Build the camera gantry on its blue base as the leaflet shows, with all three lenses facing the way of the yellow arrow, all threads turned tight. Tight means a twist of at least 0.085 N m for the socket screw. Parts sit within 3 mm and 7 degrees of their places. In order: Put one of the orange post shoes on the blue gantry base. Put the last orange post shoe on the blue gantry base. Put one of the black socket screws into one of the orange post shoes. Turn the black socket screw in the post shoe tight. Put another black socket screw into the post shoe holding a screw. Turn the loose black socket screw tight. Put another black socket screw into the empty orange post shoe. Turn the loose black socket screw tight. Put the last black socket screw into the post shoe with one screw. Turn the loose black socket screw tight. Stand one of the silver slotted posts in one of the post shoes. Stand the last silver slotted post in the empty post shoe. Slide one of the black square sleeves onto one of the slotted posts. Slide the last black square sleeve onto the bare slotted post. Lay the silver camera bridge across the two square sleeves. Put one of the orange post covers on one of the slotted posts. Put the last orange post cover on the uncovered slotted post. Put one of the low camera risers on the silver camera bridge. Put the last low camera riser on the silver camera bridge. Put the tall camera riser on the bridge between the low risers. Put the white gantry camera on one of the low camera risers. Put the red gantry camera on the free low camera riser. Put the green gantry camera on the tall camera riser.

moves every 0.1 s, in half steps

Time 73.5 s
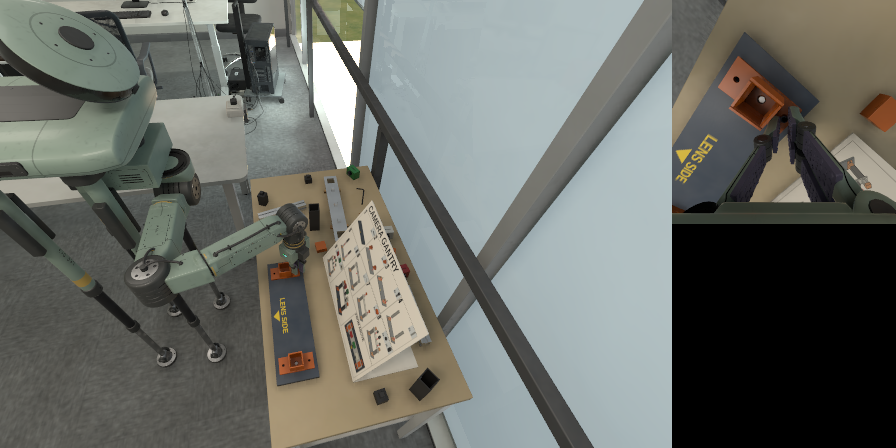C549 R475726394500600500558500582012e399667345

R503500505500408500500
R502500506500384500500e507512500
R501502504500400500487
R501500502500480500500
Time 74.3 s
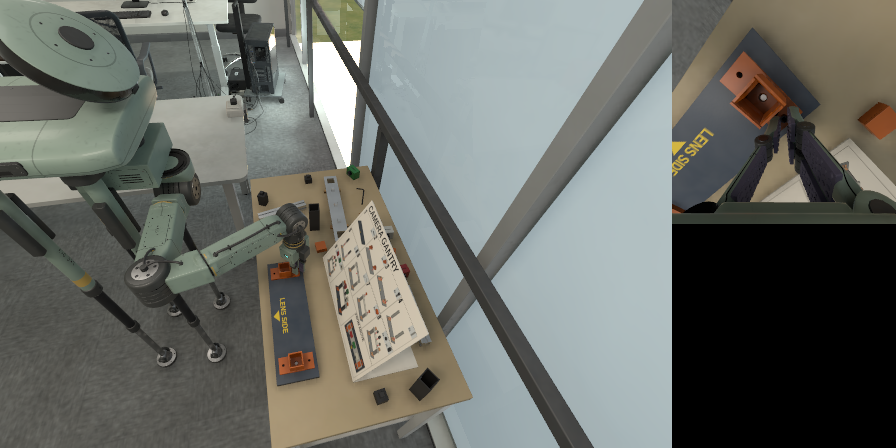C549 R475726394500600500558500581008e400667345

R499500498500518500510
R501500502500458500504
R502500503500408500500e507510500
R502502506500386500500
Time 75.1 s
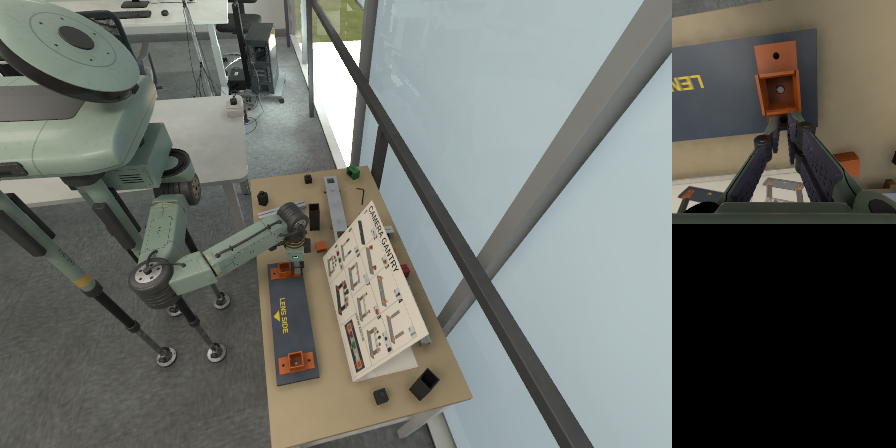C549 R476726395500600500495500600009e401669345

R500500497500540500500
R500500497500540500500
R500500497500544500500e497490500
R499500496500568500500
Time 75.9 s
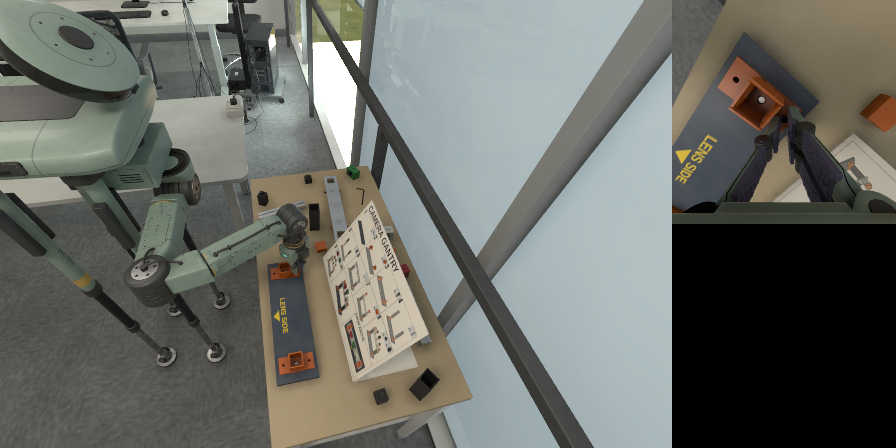C549 R475726394500600500557500582010e399667345

R502500503500406500500e506506501
R502500506500388500500
R502500506500400500487
R500500503500480500500e503502500
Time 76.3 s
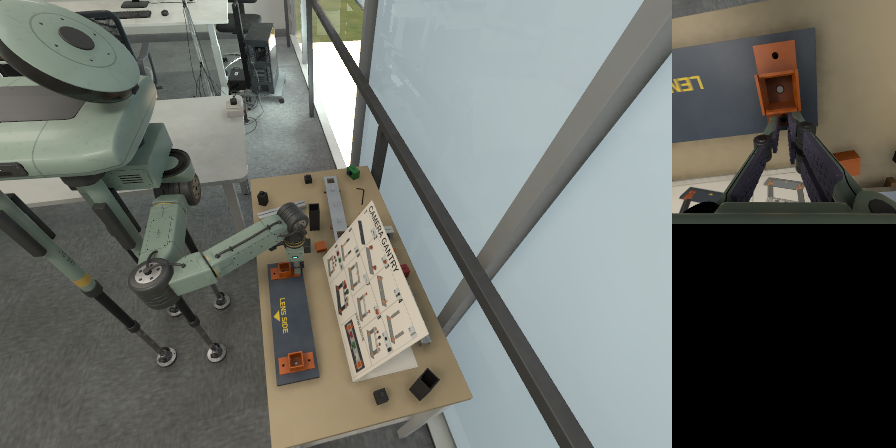C549 R476726395500600500491500600010e401670345

R499500496500568500500
R498500494500608500500e493484500
R498500494500608500500
R498500497498568501500
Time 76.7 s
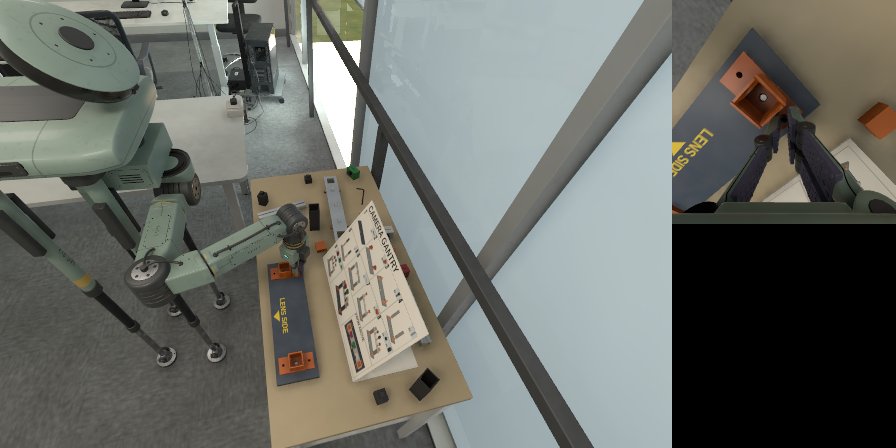C549 R475726394500600500558500581009e400667345

R499500498498518501510
R501500502500458500504
R503500505500408500500e504508499
R502500506500388500500
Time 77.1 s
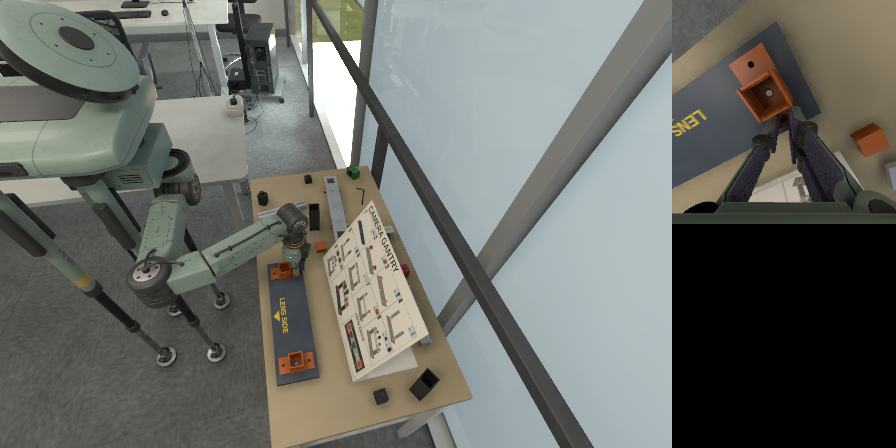C549 R476726395500600500521500598013e400668345

R499500506500398500487e504510499
R501500502500480500500
R500500497500570500500
R498500494500610500500e493484500
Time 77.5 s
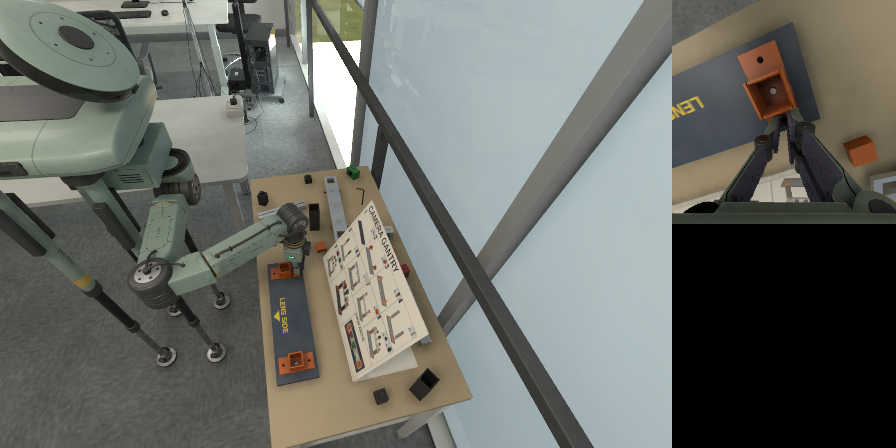C549 R476726395500600500527500596008e400669345

R498500494500604500500
R498500497498566501500
R499500498498518501510
R501500502500456500504e503502500
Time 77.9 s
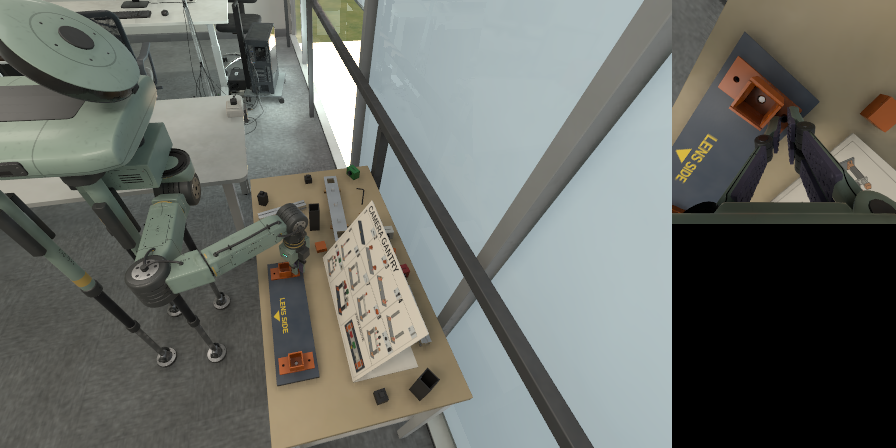C549 R475726394500600500557500582010e400667345

R502500503500408500500
R502500506500388500500e507514500
R502500506500392500500
R501500504500430500500
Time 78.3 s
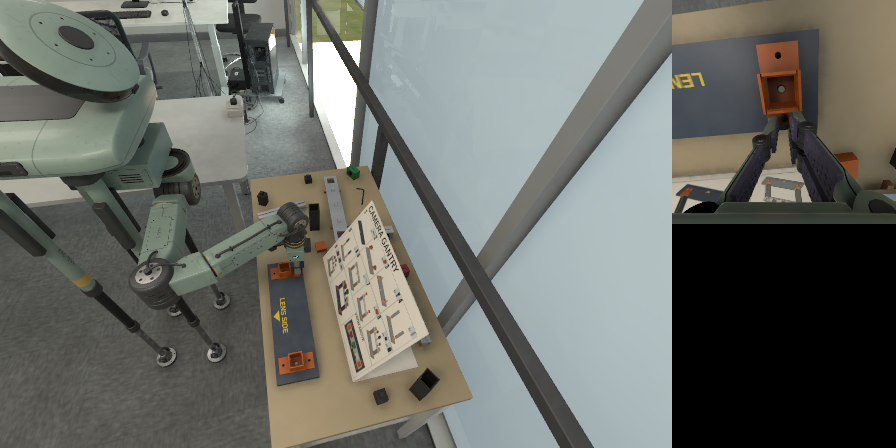C549 R476726395500600500483500599012e401670345

R500502503500478500500
hold
R500500500
R500498500500508500488
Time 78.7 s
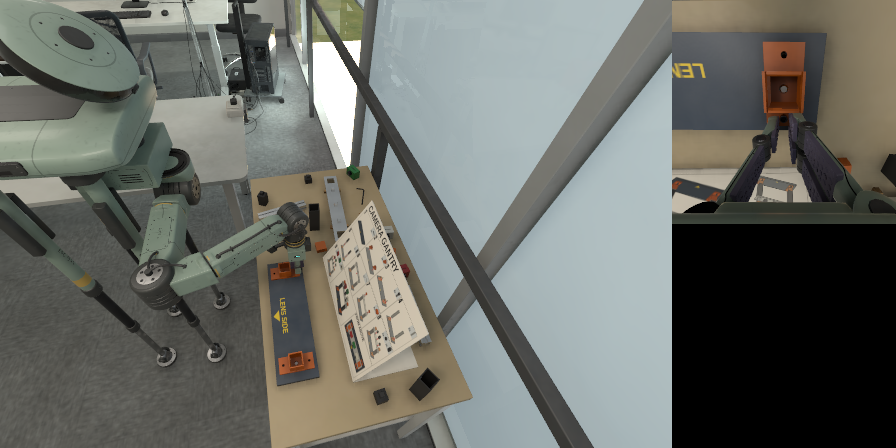C549 R476726396500600500480500598012e401670345

R500500497500550500500e497486500
R500500493500594500500
R498500494500610500500e493482500
R497500495500604500500
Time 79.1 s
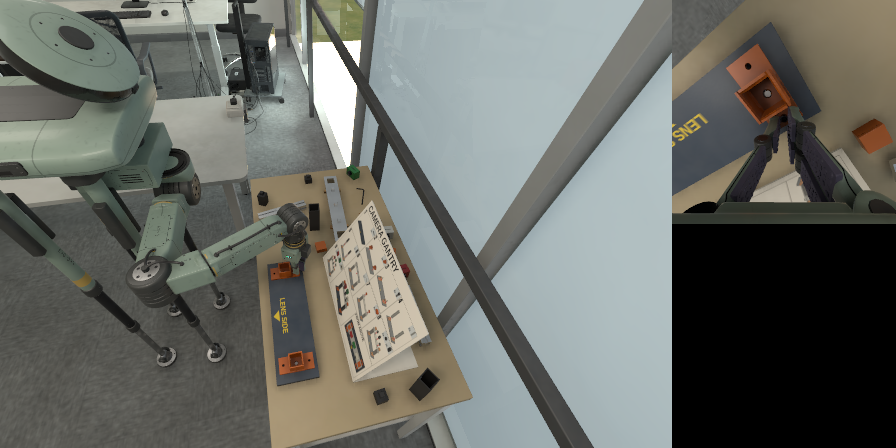C549 R476726394500600500545500589009e400667345

R498500497500566500500
R499500498500520500510
R501500502500458500504
R502500506500408500500e507510500
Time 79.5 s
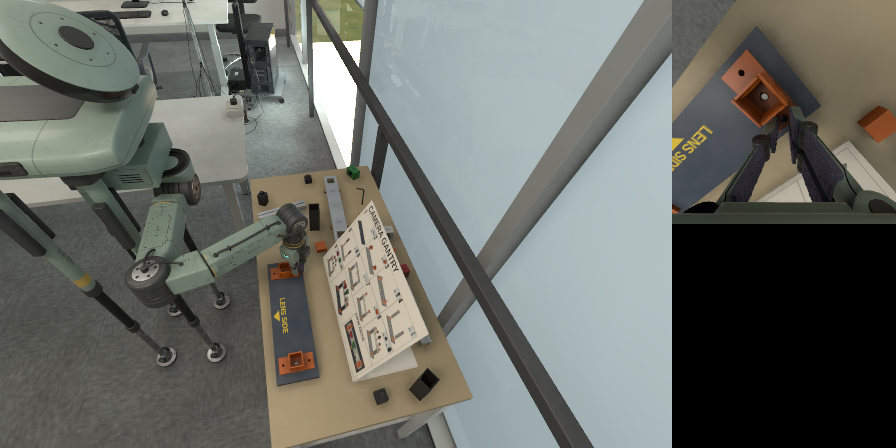C549 R476726395500600500541500591013e400668345

R502500506500386500500
R501500504500400500487e506508501
R501500502500482500500
R499500496498570501500
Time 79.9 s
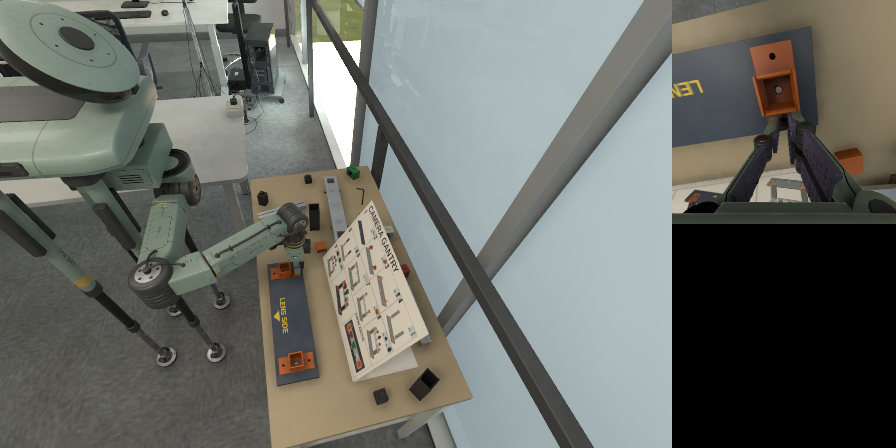C549 R476726395500600500505500600009e400669345

R498500494500606500500e496486501
R498500494500606500500
R499500496500568500500
R499500498500526500500
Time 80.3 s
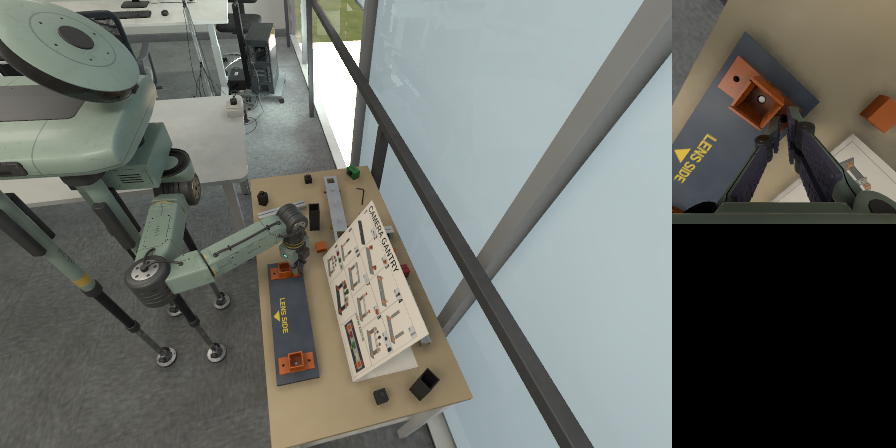C549 R475726394500600500561500579008e400667345

R499500498500506500500
hold
R500500500500502500500
R500500500500494500510
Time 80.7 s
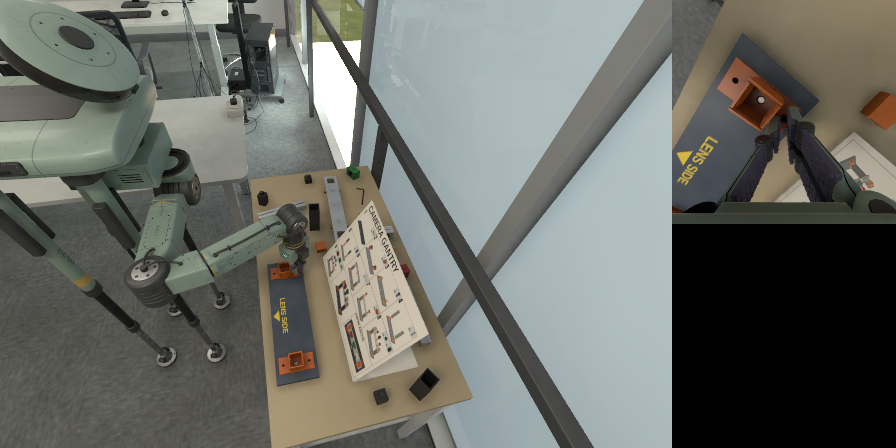C549 R475726394500600500562500578008e399667345

R501500502500452500504e503500500
R502500503500406500500
R502500506500388500500e507512500
R502500506499400498488
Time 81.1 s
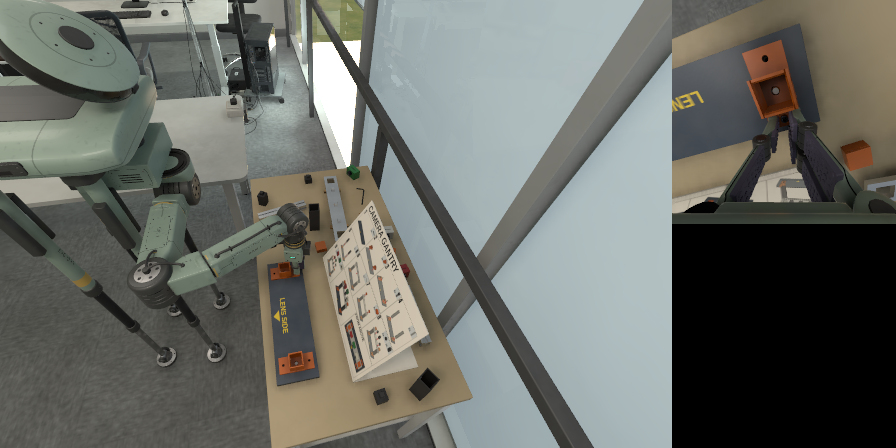C549 R476726395500600500500500600011e400669345

R501500502499482498500
R499500496498570501500e501488502
R498500494500608500500
R498500494500604500500e493484500
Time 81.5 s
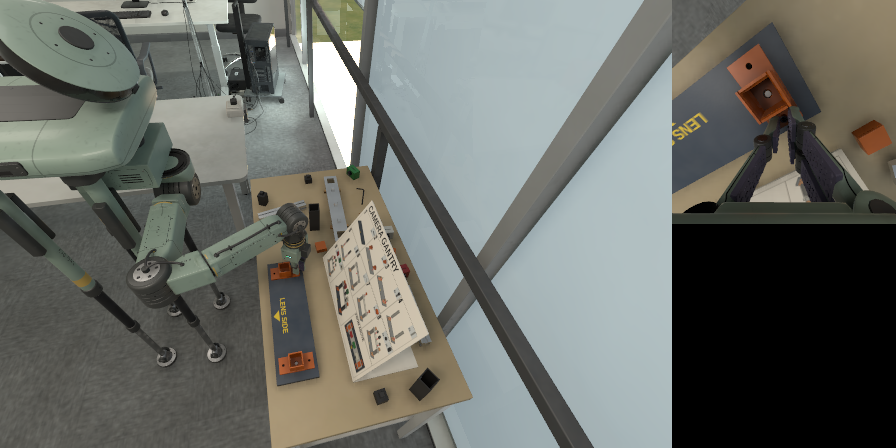C549 R476726394500600500544500590009e400668345

R498500497500568500500
R499500498500526500500
R499500498500506500500
hold
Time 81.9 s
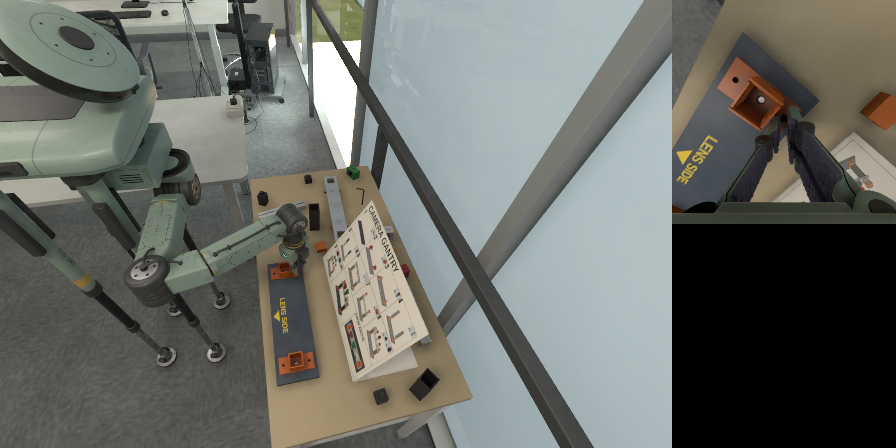C549 R475726394500600500562500578008e399667345

R500500500500502500500
R500500500500494500510
R501500502500452500504
R502500503500406500500e507510500
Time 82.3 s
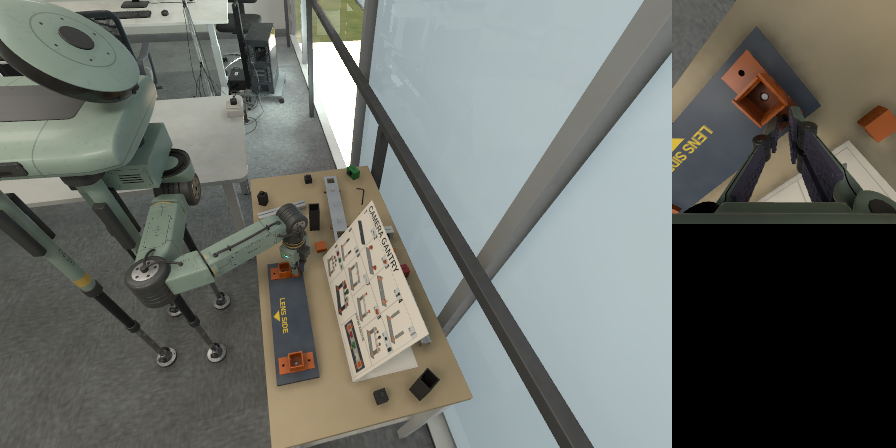C549 R476726394500600500541500591012e400668345

R502500506500386500500
R500500507498400501488
R501500502500482500500e503498500
R499500496500568500500
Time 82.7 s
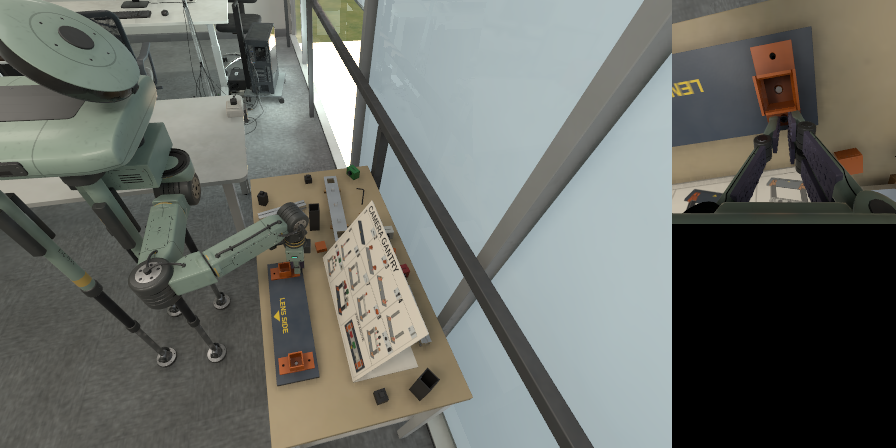C549 R476726395500600500505500600010e401669345

R498500494500608500500
R498500494500604500500e493484500
R499500496500568500500
hold
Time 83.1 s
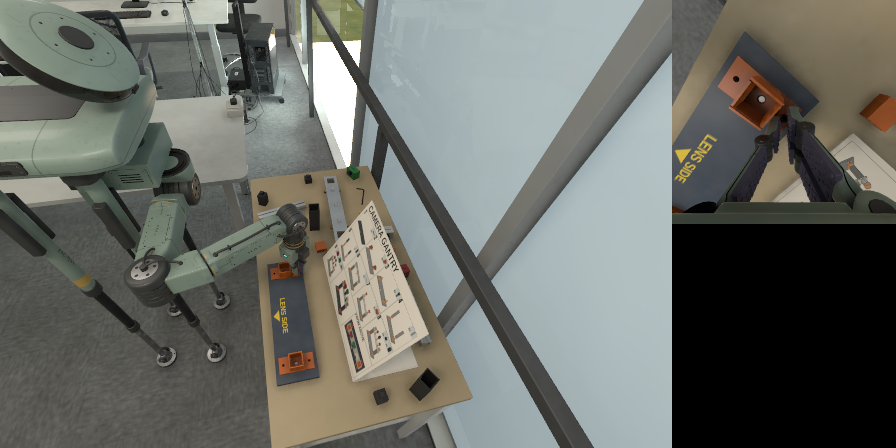C549 R475726394500600500562500579008e399667345

R500500500500504500500
R500500500500502500500
hold
R500500500500494500510
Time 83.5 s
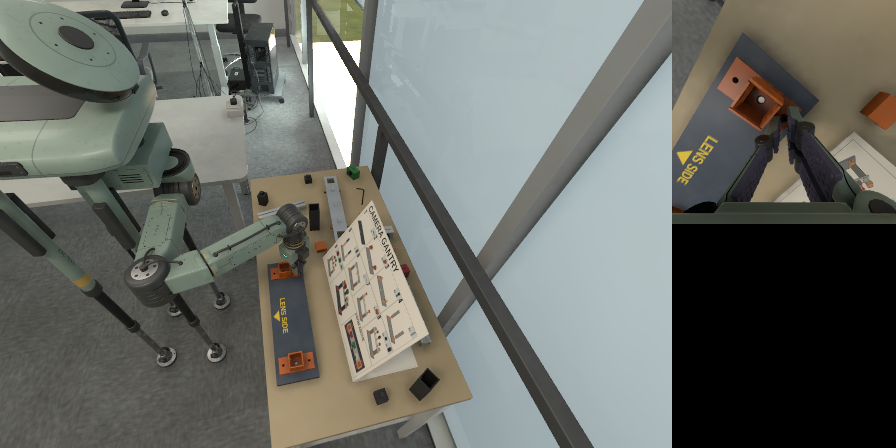C549 R475726394500600500562500578008e399667345

R501500502500452500504
R502500503500406500500e507510500
R502500506500386500500
R500500507499400498488
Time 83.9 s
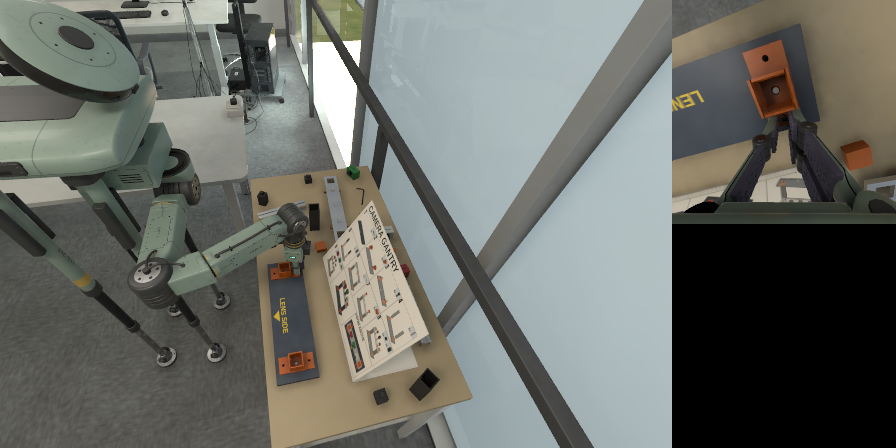C549 R476726395500600500500500600011e400669345

R501502502499482498500e503500500
R499500496500570500500
R498500494500608500500e496484501
R498500494500604500500
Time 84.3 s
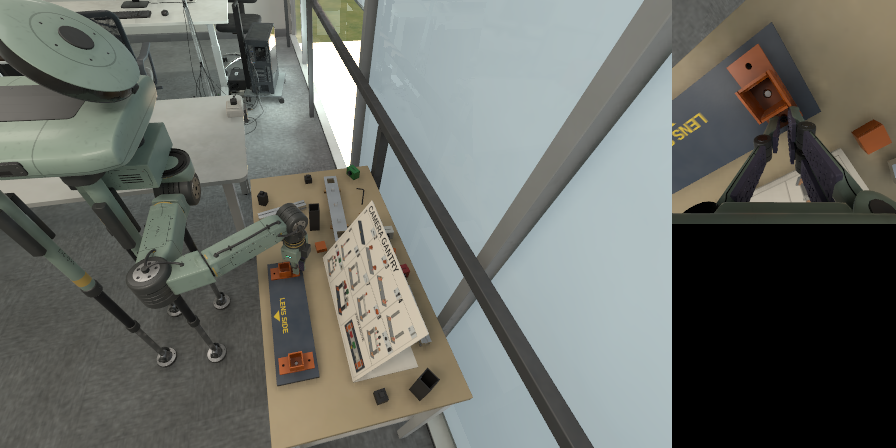C549 R476726394500600500545500589009e400668345

R498500497500568500500
R499500498500524500500
hold
R500500500500502500500
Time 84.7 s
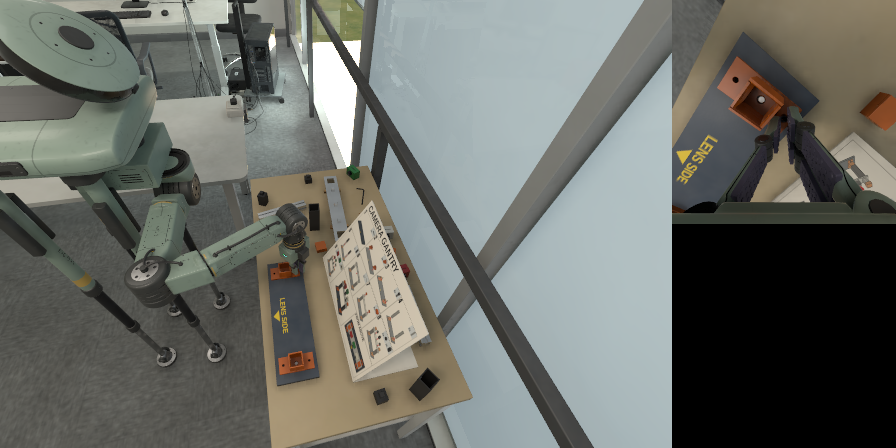C549 R475726394500600500562500579008e399667345

hold
R500500500500494500510
R501500502500452500504e503500500
R502500503500406500500
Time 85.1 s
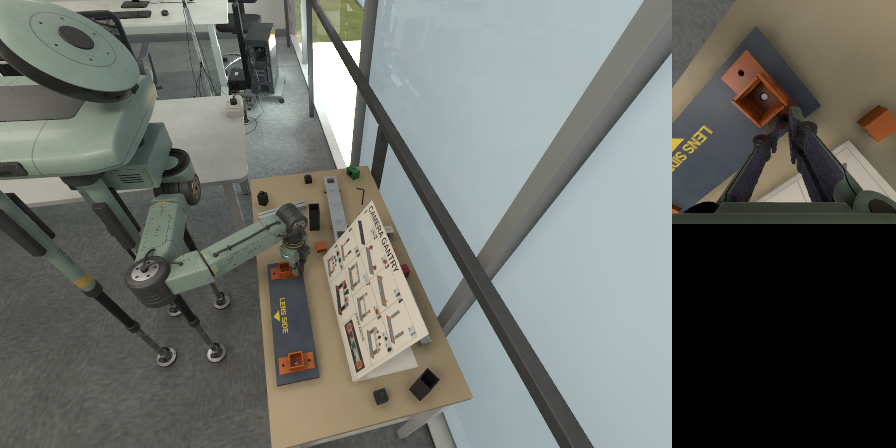C549 R476726394500600500541500591012e400667345

R502500506500386500500e508510501
R502500506498402501488
R501500502498482501500
R499500496500570500500e497492500
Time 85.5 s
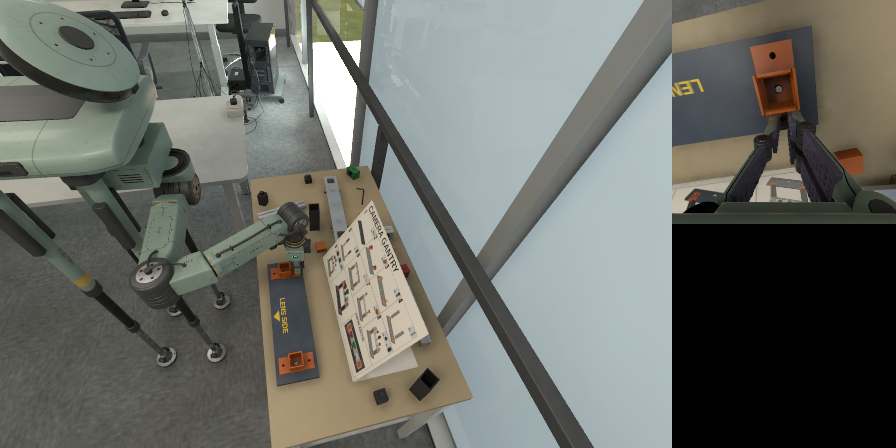C549 R476726395500600500505500600010e401669345

R498500494500608500500
R498500494500606500500e493484500
R498500497500564500500
R499500498500524500500
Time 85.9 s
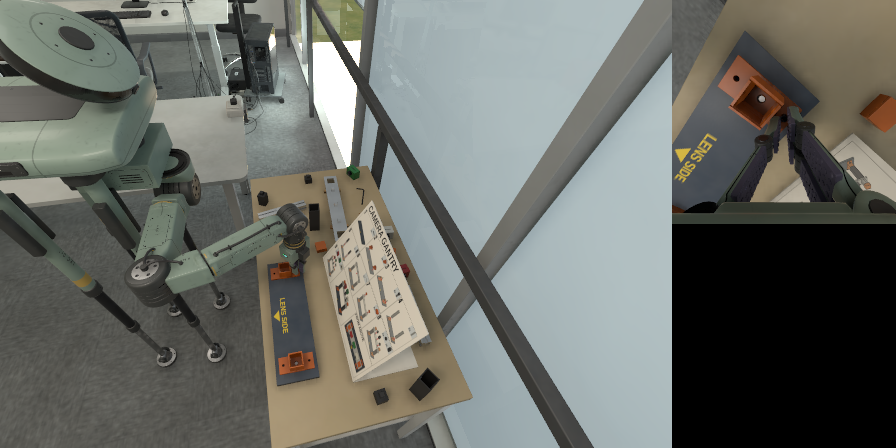C549 R475726394500600500561500579008e400667345

R499500498500506500500
hold
hold
R500500500500494500510
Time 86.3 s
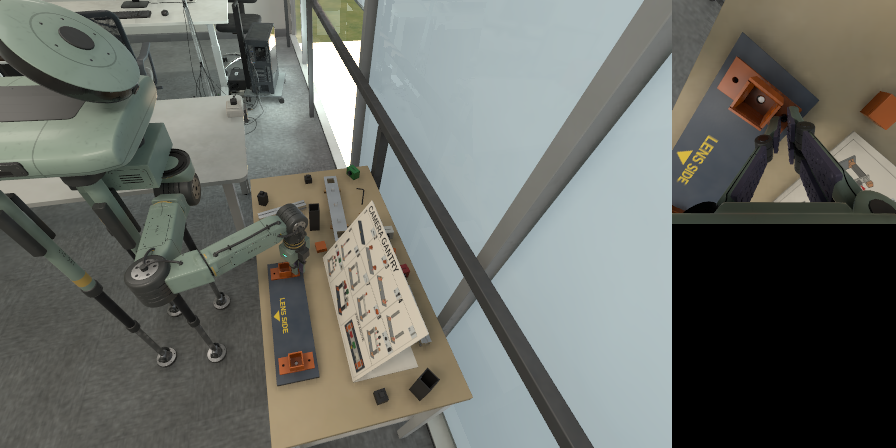C549 R475726394500600500562500578008e399667345

R501500502500452500504
R501500504500406500500e507510500
R502500506500386500500
R502500506500400500488
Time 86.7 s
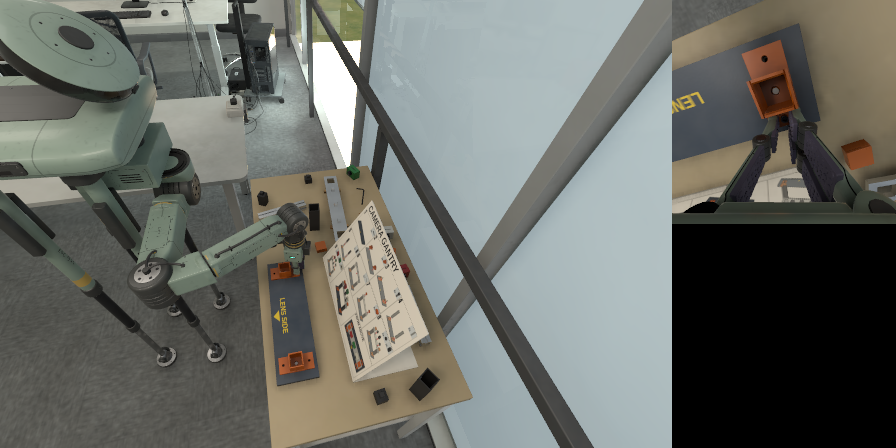C549 R476726395500600500510500599012e400669345

R501502502500480500500e503500500
R499500496499570498500
R498500494500608500500e493484500
R498500494500606500500
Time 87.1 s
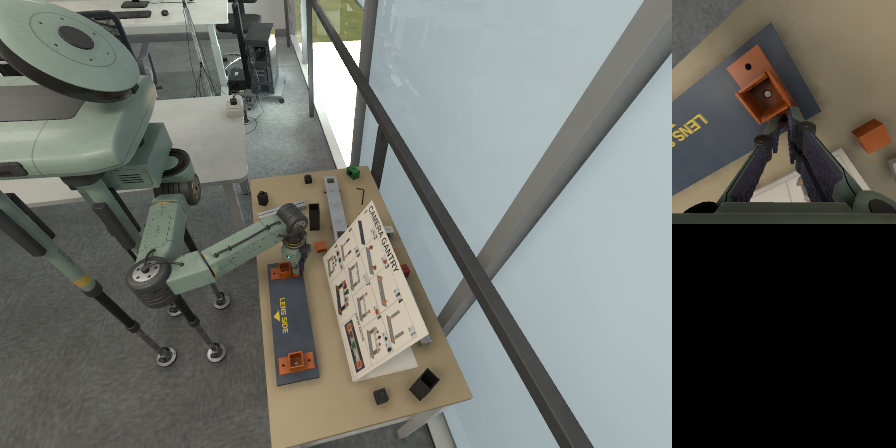C549 R476726394500600500545500589009e400668345

R498500497498566501500
R499500498500524500500
R499500498500504500500
R500500500500502500500
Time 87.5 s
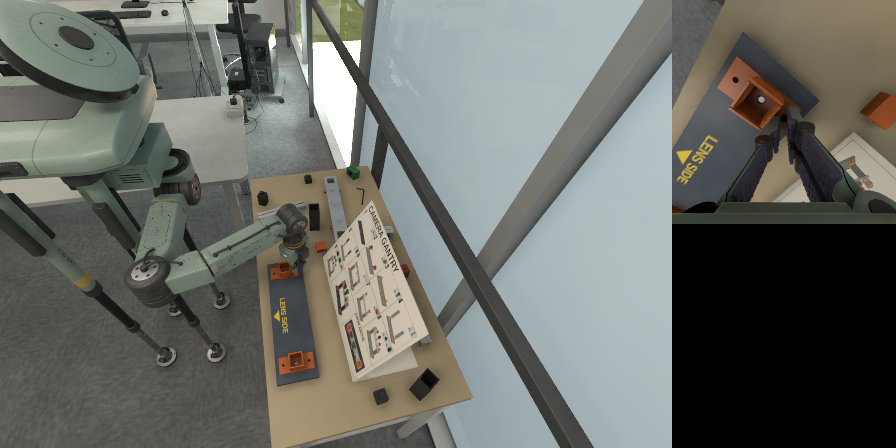C549 R475726394500600500562500578008e399667345

hold
R500500500500494500510
R501500502500452500504e503502500
R502500503500406500500
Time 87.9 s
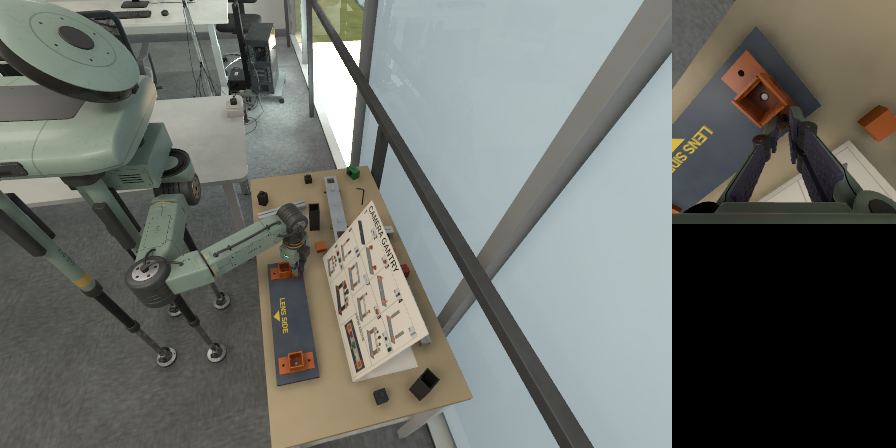C549 R476726394500600500541500591012e400667345

R502500506500384500500e507512500
R500500507500402500488
R500500503500480500500
R499500496500568500500e497490500
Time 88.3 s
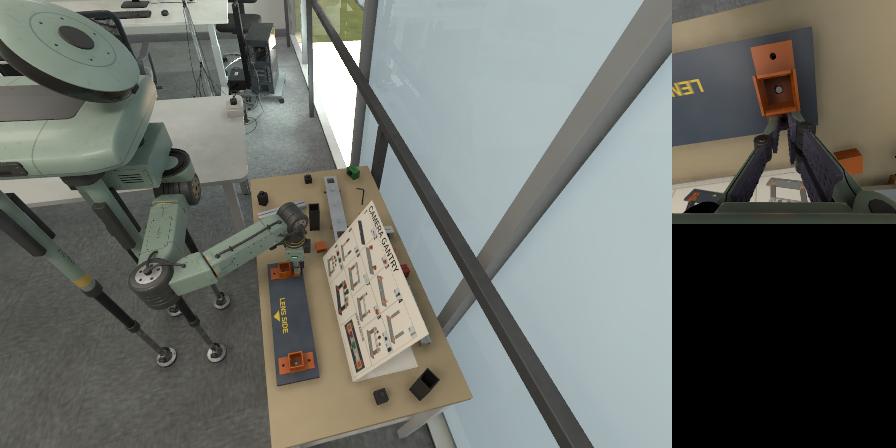C549 R476726395500600500504500600010e401670345

R498500494500608500500
R498500494500608500500e493484500
R499500496500570500500
R499500498500524500510
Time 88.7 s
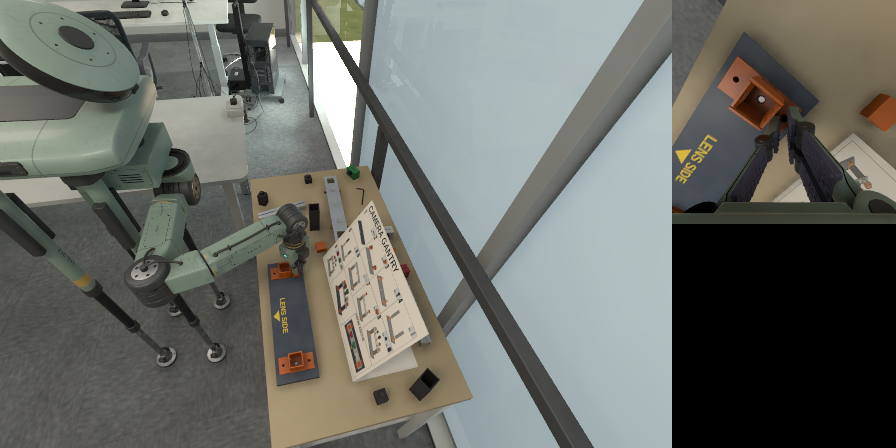C549 R475726394500600500562500578008e399667345

R500500500500490500504
R501500502500470500500
R501500502500460500500
R501500502500460500500
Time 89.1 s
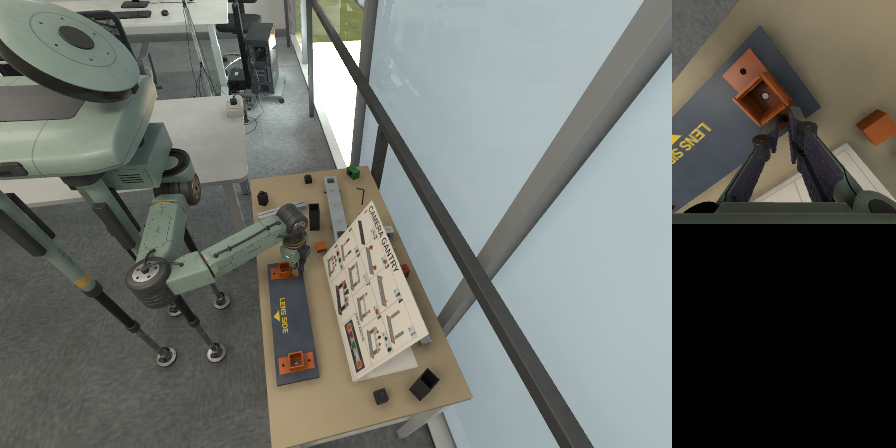C549 R475726394500600501543500590012e400668345

R501500502500462500500e503498500
R501500502497456500500
R501500504497428500500
R500500507500408500500e504512499
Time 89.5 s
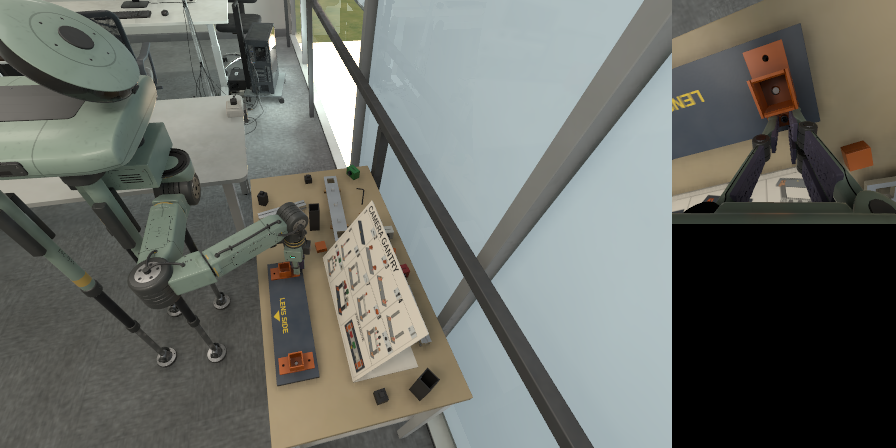C549 R476726395500600499499501600012e401669345

R501500504501434502500
R501500502500476500500
hold
hold
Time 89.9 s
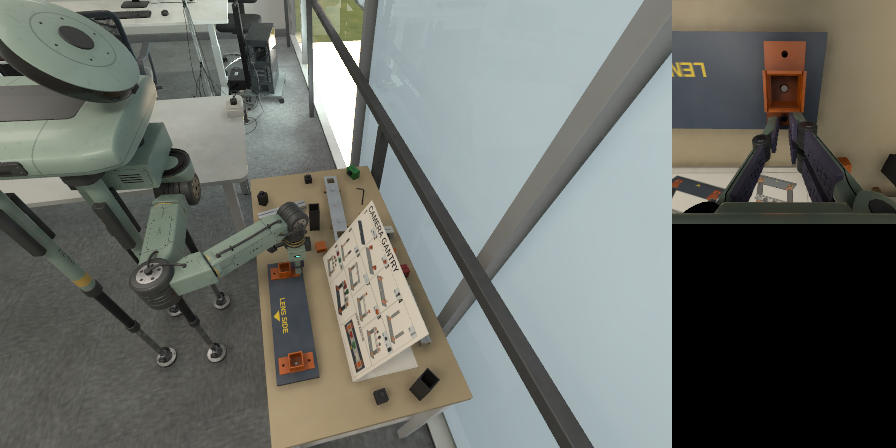C549 R476726396500600500479500598012e401670345

R499500498500506500488
R499500498500512500500
R500500500500520500500
R499500498500528500500
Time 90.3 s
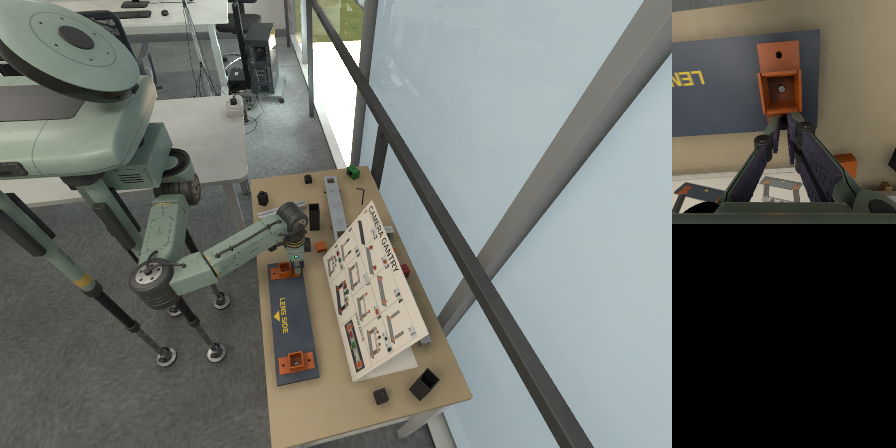C549 R476726395500600500490500600009e401670345

R499500498500534500500
R499500498500534500500e498490501
R499500498500526500500
R500500500500494500500
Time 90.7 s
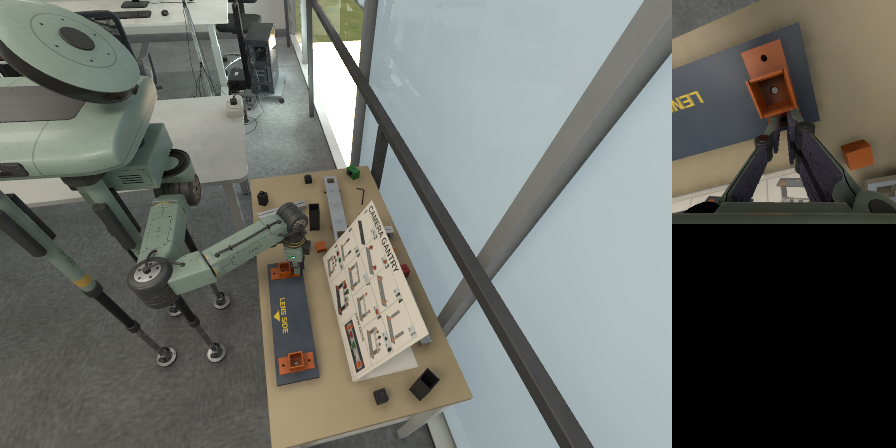C549 R476726395500600500509500600008e400669345

hold
hold
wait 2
R500500500500500500510
R500500500500500500506
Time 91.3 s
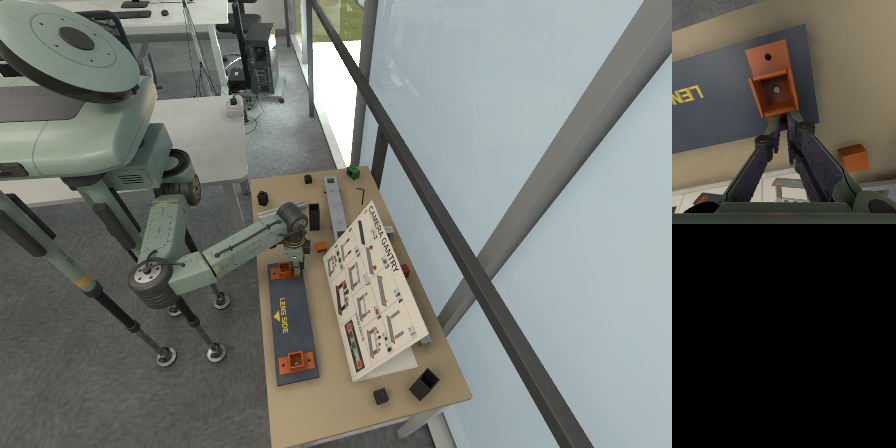C549 R476726395500600500503500600008e400669345

hold
hold
R500496500
R500474500
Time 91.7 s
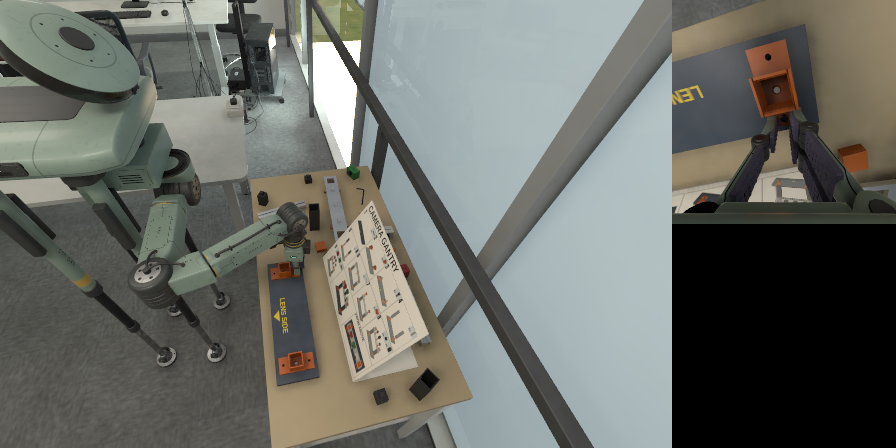C549 R476726395500600500503500600014e400669345

R502450503
R517432520500498500500
R538432540500494500500
R557452560500490500500e584466529
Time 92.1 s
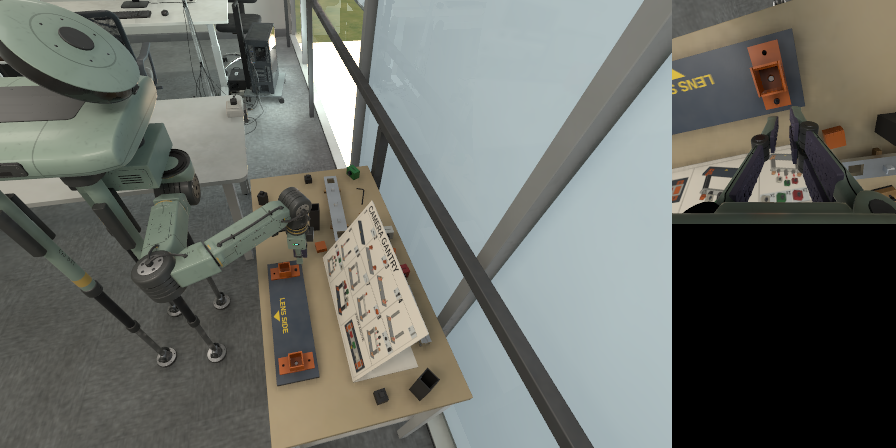C549 R478715398501600500502500600014e406663347

R574476578500486500507e604476540
R581494587500484500500e610486550
R582502589500484500500e604496554
R580504586500484500500e598500560
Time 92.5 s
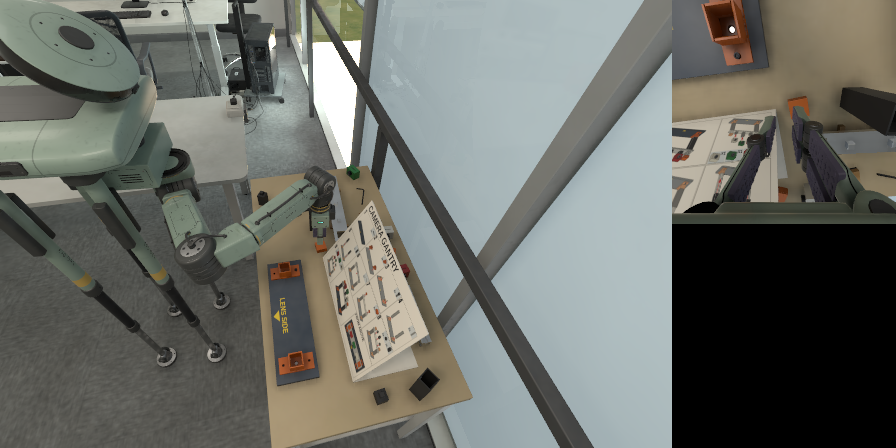C549 R496710418499600500490500600021e429659358

R581506587502482499500e593502567
R581508587500482497500e588502573
R580508586500482497500e582504579
R581508587500484497500e580506586
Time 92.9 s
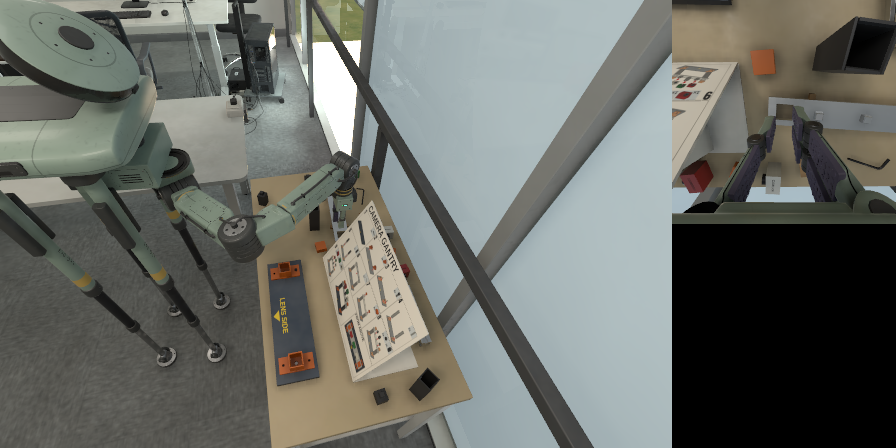C549 R513711437499600500477500597021e449660375

R580512586500484497500e569506588
R581518585500484497500
R578526580500486497500
R557536560500490497500
